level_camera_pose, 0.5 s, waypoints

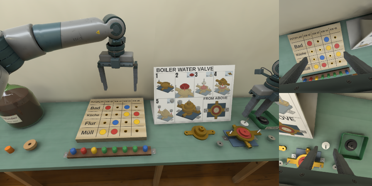R 559 483 437, 0 100 0, 100 0 4, 55. L -90 357 487, 0 100 0, 100 0 -4, 128. Base. Camera 565, 0 62 78, 100 0 0
R640621359500600500600500504055 L477589372500600500600500496128 B500500500

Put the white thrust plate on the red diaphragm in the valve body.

R640638359500600500600500504055
